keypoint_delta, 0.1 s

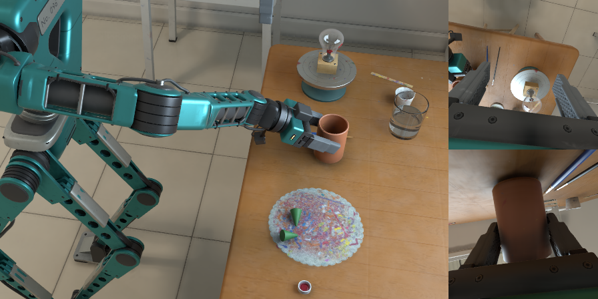R 240 974 956, 88 47 7, -8 0 100, 67. L 101 770 1166, 0 100 0, 17 0 99, 94. Camera 1039, 0 73 68, 100 0 0

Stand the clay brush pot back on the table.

R500504500499500510501500490 L500500500
